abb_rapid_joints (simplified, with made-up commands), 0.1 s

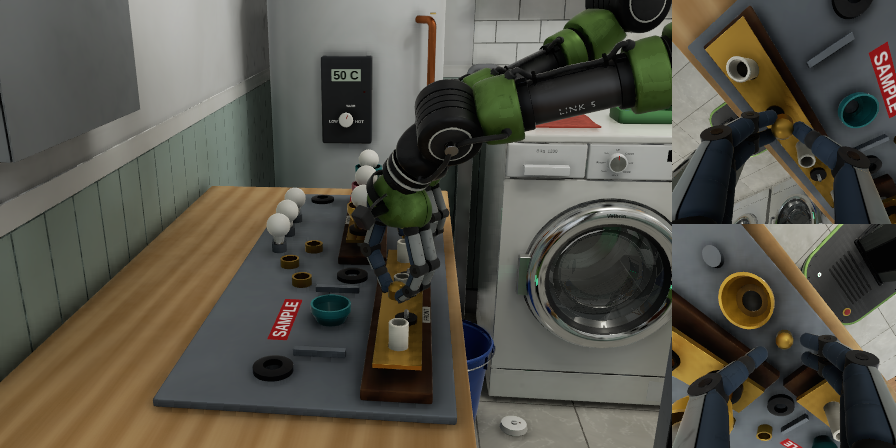R joints -23 -12 80 -43 -55 -98, 381 -161 63, 0 0 -100, -79 62 0, 36, tips 0 -27 145, 12 26 147, -12 26 146. L joints -4 -15 90 31 -45 129, 400 161 102, 0 0 -100, 79 -62 0, 15, tips 0 17 145, 12 -16 146, -12 -15 146. Torso joints 840. Base. Camera 373 971 470, 12 -94 -33, -99 -13 -1
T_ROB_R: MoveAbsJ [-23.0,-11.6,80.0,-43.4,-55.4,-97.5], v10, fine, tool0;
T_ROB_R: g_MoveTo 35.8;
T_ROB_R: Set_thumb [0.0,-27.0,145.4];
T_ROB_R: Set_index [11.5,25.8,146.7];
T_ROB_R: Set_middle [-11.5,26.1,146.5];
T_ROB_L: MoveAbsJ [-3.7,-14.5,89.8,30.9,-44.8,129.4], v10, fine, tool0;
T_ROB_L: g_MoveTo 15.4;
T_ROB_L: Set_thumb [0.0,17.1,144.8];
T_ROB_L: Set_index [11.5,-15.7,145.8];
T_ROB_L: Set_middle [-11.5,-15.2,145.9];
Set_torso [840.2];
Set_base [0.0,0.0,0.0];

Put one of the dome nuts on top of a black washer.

T_ROB_R: g_MoveTo 35.9;
T_ROB_R: Set_thumb [0.0,-27.0,145.3];
T_ROB_R: Set_index [11.5,25.9,146.6];
T_ROB_R: Set_middle [-11.5,26.2,146.4];
T_ROB_L: MoveAbsJ [-6.8,-16.9,91.2,18.5,-37.1,151.6], v500, fine, tool0;
T_ROB_L: g_MoveTo 0.7;
T_ROB_L: Set_thumb [0.0,8.0,141.7];
T_ROB_L: Set_index [11.5,-6.3,142.3];
T_ROB_L: Set_middle [-11.5,-8.5,143.9];
Set_base [-0.1,-0.1,0.0];
